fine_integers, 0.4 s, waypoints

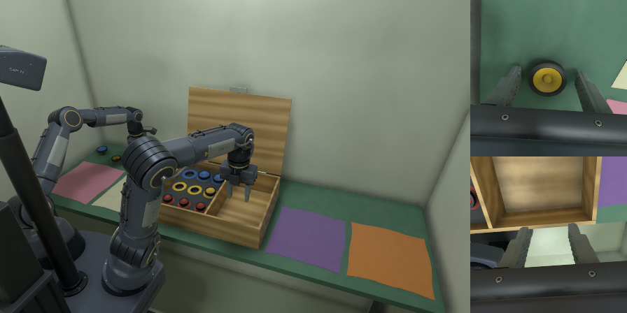R 325 -420 193, 0 0 -100, 1 -100 0, 48. L 631 194 30, 0 0 -100, -98 -18 0, 68. Base. Camera -415 -674 846, 79 28 -54, 34 -94 0
32517,-42000,19268,-31397,-81,-34,4771,63107,19436,3004,-24095,20114,-42,6768,0,0,0

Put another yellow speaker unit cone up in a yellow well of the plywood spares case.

32526,-41995,19268,-31398,-81,-35,4771,63070,19388,2963,-24094,20111,-56,6168,0,20,0
